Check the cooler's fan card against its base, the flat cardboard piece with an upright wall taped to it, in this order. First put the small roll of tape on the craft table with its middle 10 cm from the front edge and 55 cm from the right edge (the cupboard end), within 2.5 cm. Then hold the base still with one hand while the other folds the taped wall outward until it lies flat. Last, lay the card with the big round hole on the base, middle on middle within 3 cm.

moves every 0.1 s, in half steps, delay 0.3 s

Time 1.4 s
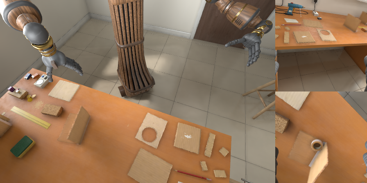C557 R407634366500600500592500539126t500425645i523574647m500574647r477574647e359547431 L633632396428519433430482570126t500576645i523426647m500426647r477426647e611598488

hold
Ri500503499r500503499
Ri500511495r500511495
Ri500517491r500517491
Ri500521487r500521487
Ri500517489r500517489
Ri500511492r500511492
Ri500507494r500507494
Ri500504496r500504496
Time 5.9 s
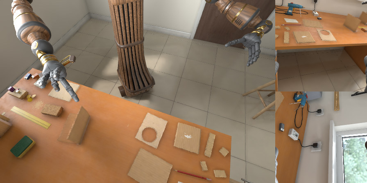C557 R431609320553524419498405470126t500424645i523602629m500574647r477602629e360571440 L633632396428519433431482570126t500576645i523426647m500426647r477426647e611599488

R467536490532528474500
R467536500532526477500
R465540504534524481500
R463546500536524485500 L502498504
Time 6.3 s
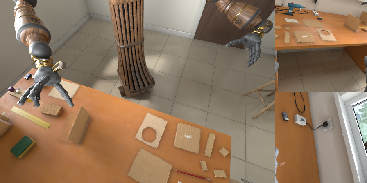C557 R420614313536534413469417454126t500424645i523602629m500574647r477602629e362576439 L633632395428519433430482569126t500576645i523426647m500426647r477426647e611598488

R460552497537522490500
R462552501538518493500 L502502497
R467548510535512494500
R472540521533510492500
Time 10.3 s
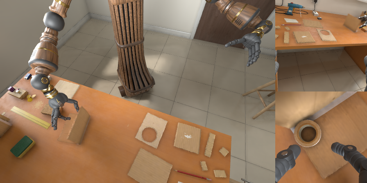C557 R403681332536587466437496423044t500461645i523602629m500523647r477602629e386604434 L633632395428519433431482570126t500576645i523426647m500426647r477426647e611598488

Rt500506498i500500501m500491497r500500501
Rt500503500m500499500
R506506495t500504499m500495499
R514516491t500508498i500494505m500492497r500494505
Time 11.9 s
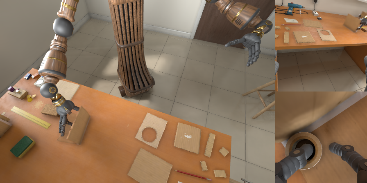C557 R408692327537587466437496423023t500479645i523603629m500519647r477603629e399607425 L633632396428518433431482570126t500576645i523426647m500426647r477426647e611598488

Rm500495500
Rt500505500m500495500
Rt500505500m500495500
Rt500505500m500495500
R498506499499500502500t500505500m500495500
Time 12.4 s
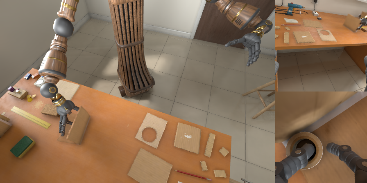C557 R409692328537587466437496423016t500481645i523603629m500515647r477603629e399607425 L633632396428518433431482570126t500576645i523426647m500426647r477426647e611598488

Rt500506500m500495500
Rt500506500m500494500
R493498500t500503499m500496498
R486486502t500505497i500496503m500491495r500496503
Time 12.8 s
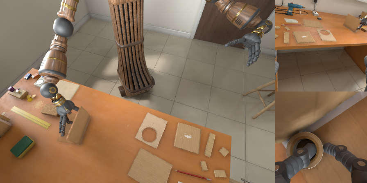C557 R409692327537587466437496423008t500484645i523603629m500510647r477603629e399607425 L633632396428518433431482570126t500576645i523426647m500426647r477426647e611598488

R482476514500506500500t500506497i500494505m500490495r500494505
R482474534500514500500t500504498i500494505m500494497r500494505
R490482550499522502500t500503498i500494505m500496498r500494505
R494492558497526500500i500494505r500494505
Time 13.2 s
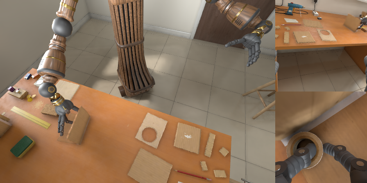C557 R407690328536587465436496423006t500485645i523600631m500509647r477600631e397607426 L633632395428519433431482570126t500576645i523426647m500426647r477426647e611598488

R495498559498526499500t500503499m500495498
R495500559500528500500i500498501r500498501
R495502559500528500500i500502499r500502499
R495500559500528500500
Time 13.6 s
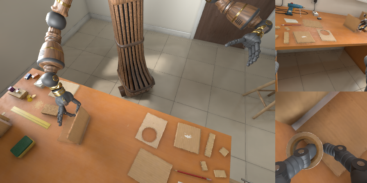C557 R404687339529587459424495435006t500485645i523594636m500509646r477594636e385607441 L633632396428518433431482570126t500576645i523426647m500426647r477426647e611598488

R497500560500528500500i500499500r500499500
R495500559500528500500i500499500r500499500
R497508550501524498500
R497518538501518498500i500499501r500499501
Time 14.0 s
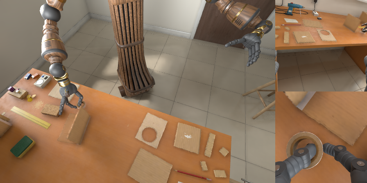C557 R403687352519587454412494453006t500485645i523595636m500509646r477595636e375602454 L633632395428518433431482570126t500576645i523426647m500426647r477426647e611598488

R498524523500512500500
R500524510
R500516500
hold
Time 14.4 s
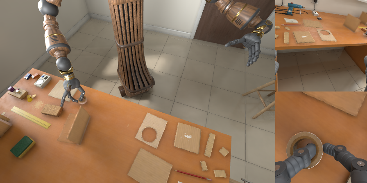C557 R402690362511587452405494468006t500485645i523593637m500509646r477593637e370600462 L633632396428518433431482570126t500576645i523426647m500426647r477426647e611598488

hold
R499500502m500496499
Rt500501499m500498499
Rt500499500m500501500
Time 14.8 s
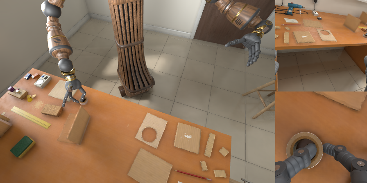C557 R402693362511587451405494469006t500485645i523591638m500509646r477591638e373602463 L633632395428519433431482570126t500576645i523426647m500426647r477426647e611598488

Rt500498500m500502500
Rt500497500m500503500
Rt500496500m500504500
Rt500495500i500504497m500507500r500504497
Rt500497500i500508494r500508494
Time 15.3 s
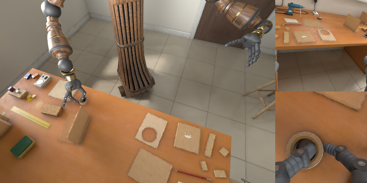C557 R402693362511587451405494469009t500484645i523591638m500511647r477591638e373602463 L633632396428519433431482570126t500576645i523426647m500426647r477426647e611598488

Ri500509493r500509493
Ri500507494r500507494
Ri500504496m500501500r500504496
R500490500i500503498m500501500r500503498
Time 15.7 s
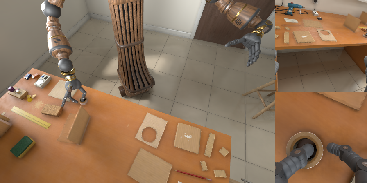C557 R402693362511587451405494469019t500480645i523596635m500517647r477596635e373602463 L633632395428519433431482570126t500576645i523426647m500426647r477426647e611598488

R502476501
R497462510
R494454521
R494458525
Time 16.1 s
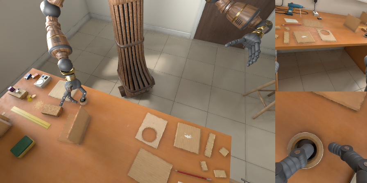C557 R402691362511587451405494469021t500480645i523602630m500518647r477602630e372602463 L633632395428519433431482570126t500576645i523426647m500426647r477426647e611598488

R496468522
R498482513
hold
hold
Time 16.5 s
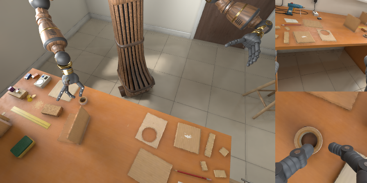C557 R401682367510587451405494469021t500480645i523602629m500518647r477602629e363590462 L633632396428518433431482570126t500576645i523426647m500426647r477426647e611598488

hold
Rt500493502m500507502
Rt500469503m500532503
Rt500443496i500500499m500559496r500500499
Rt500431483m500565487
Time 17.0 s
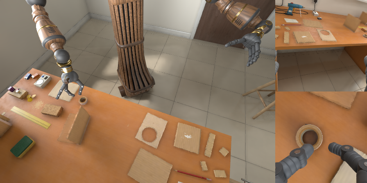C557 R401681368511587451405494469021t500480645i523602629m500518647r477602629e361585461 L633632395428519433431482570126t500576645i523426647m500426647r477426647e611598488

Rt500443478m500548484
Rt500463479m500529484
Rm500517488
hold
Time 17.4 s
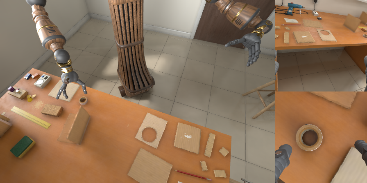C557 R401681368511587451405494469118t500434646i523602630m500570647r477602630e361585461 L633632395428519433431482570126t500576645i523426647m500426647r477426647e611598488

hold
R499490492500492500500
R497478478500484500500
R495468464498476499500
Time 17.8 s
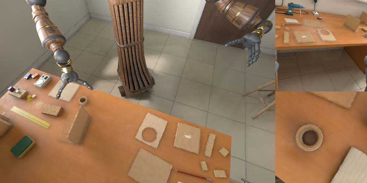C557 R401681368511587451405494469126t500403630i523602629m500600630r477602629e361585461 L633632396428519433431482570126t500576645i523426647m500426647r477426647e611598488

R493460452498470499500
R491454446500466500500
R492450444498462499500
R493448442498462499500
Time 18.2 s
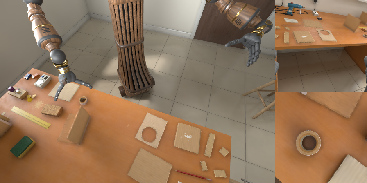C557 R400677363516586452409494458126t500398625i523602629m500602629r477602629e359580456 L633632396428518433431482570126t500576645i523426647m500426647r477426647e611598488

R492448441498462499500
R493450442500462497500
R495452444498462499500
R494452445498464499500
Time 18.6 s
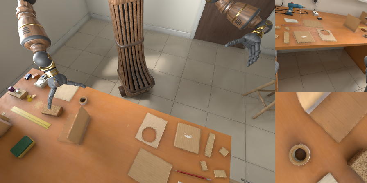C557 R399666351529586458424494435126t500397625i523602629m500602629r477602629e359575447 L633632395428519433430482570126t500576645i523426647m500426647r477426647e611598488

R494454448498466499500
R495458451498466499500
R495460454499468502500
R497462455499472502500
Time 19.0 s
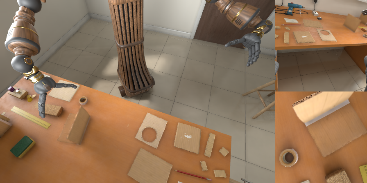C557 R397655338541585468446495416126t500397625i523602629m500602629r477602629e366582439 L633632395428519433430482570126t500576645i523426647m500426647r477426647e611598488

R495464456500474500500
R496464459500474500500
R498468466497478500500
R498476473497484500500
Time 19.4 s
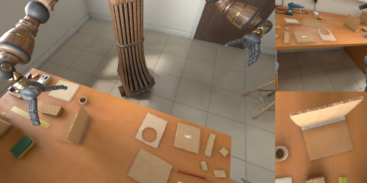C557 R397646327548585478468494406126t500397625i523602629m500602629r477602629e378588425 L633632395428519433430482570126t500576645i523426647m500426647r477426647e611598488

R496484485500490500500
hold
hold
hold
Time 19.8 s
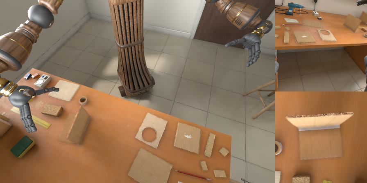C557 R396640320552584486484494401126t500397625i523602629m500602629r477602629e389584410 L633632395428519433430482570126t500576645i523426647m500426647r477426647e611598488

hold
R500500500
R500508500e499510502 L500508500e500508500
R500520500e499522502 L500520500e500520500
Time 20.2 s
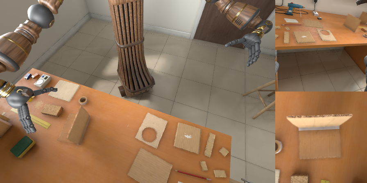C557 R396639319552584488486494401126t500397625i523602629m500602629r477602629e391583408 L633632396428519433430482570126t500576645i523426647m500426647r477426647e611598488

R500530500e499534502 L500530500e500532500
R500538500e500540500 L500538500e500538500
R500548500e503542500 L500548500e501538496
R500550500e504542498 L500550500e500536493
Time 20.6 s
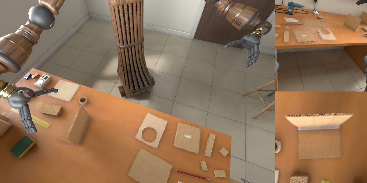C557 R396641319552584487486494401126t500397625i523602629m500602629r477602629e391585408 L633634396428519433431482570126t500576645i523426647m500426647r477426647e611600488

R500544500e503542500 L502544501e500538497
R500540500e500542500 L500540503e500542500
R502538501e499542502 L499540502e500542503
R502538501e500540500 L500540500e500540500
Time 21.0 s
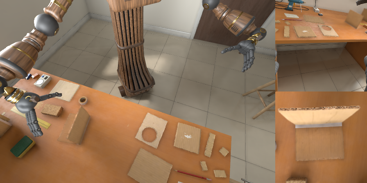C557 R396652319552584488486494401126t500397625i523602629m500602629r477602629e391594408 L633644395428518433431482570126t500576645i523426647m500426647r477426647e611609487

R500540500e500540500 L500540500e500540500
R500540500e500540500 L500540500e500540500
R500538500e500540500 L500538500e500540500
R499536502e499540502 L500536500e500540503
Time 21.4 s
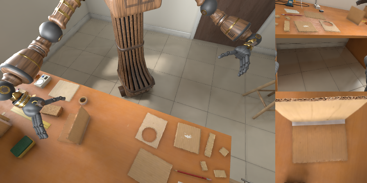C557 R396661319552584488486494401126t500397625i523602629m500602629r477602629e391603408 L633654396428518433430482570126t500576645i523426647m500426647r477426647e611618487

R499538502e499540502 L499538502e499540502
R500538500e500540500 L500538503e500538500
R500538500e500540500 L500538500e500540500
R500538500e500540500 L500538500e499542502
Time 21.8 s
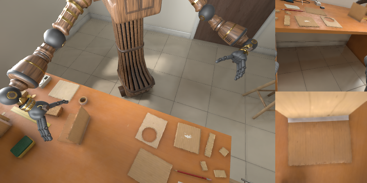C557 R396670319552584488486494401126t500397625i523602629m500602629r477602629e391612408 L633663395428519433431482570126t500576645i523426647m500426647r477426647e611627487

R500532500e497540500 L500532500e501542506
R500522500e495534504 L500522500e501540508
R499510502 L499510502e501522506
Le500504500
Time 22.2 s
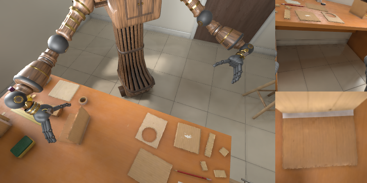C557 R396679319552584488486494401126t500397625i523602629m500602629r477602629e391621408 L633672395428519433431482570126t500576645i523426647m500426647r477426647e611636487

hold
hold
L500500500
hold
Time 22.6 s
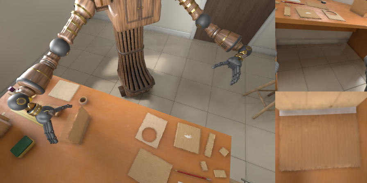C557 R396682319552584488486494401126t500397625i523602629m500602629r477602629e390626408 L633675396428519433431482570126t500576645i523426647m500426647r477426647e611641488

R503508500
R507520500
R510532500500502500500
R513540500
R511538498
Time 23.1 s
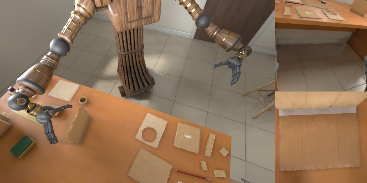C557 R396683319552584488486494401126t500397625i523602629m500602629r477602629e391626408 L633675396428518433431482570126t500576645i523426647m500426647r477426647e611641488

R506534499
R500528500
R499522502
R500514500
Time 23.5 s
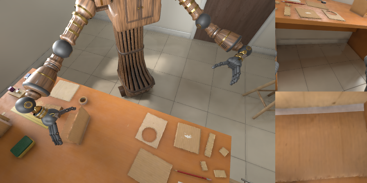C557 R399691319552584487485494401126t500397625i523602629m500602629r477602629e394628407 L633675396428519433430482570126t500576645i523426647m500426647r477426647e611641488

hold
hold
Rt500502501i500498501m500498501r500498501
Rt500510509i500489507m500489507r500489507
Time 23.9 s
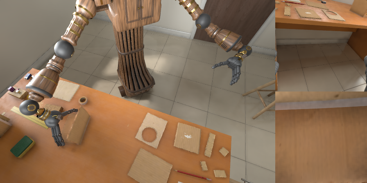C557 R399696319552584487485494401126t500397625i523602629m500602629r477602629e397628405 L633675396428519433430482570126t500576645i523426647m500426647r477426647e611641488

Rt500512510i500487508m500487508r500487508
Rt500511509i500487508m500487508r500487508
Rt500512509i500489507m500489507r500489508
Rt500499499i500499500m500499500r500501499
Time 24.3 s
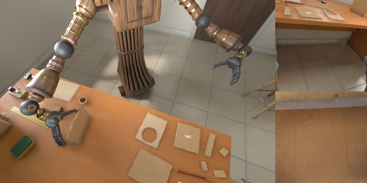C557 R399696319552584487485494401126t500401628i523596633m500596633r477596633e397628405 L633675396428519433431482570126t500576645i523426647m500426647r477426647e611641488

Rt500500499i500501499m500501499r500501499
Rt500499499
Rt500502502i500499501m500499501r500497501
hold
